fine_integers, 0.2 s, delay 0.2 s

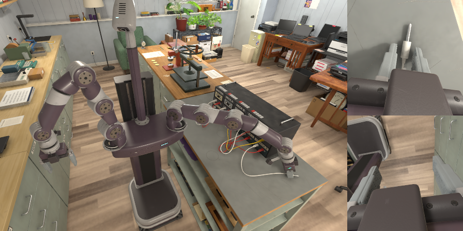R 151 -434 185, 0 0 -100, 0 -100 0, 94. L 537 665 19, 24 34 -91, 82 -58 0, 30. Base. Camera 831 -154 889, -73 30 -62, 39 92 0
15101,-43415,18520,31415,-4,-26,9400,53652,66468,1903,-25678,-13333,-5603,2959,0,0,0

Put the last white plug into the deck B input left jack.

15018,-43498,18476,31431,-1,-9,9400,53715,66445,1554,-25664,-13322,-5677,2959,-6,15,2
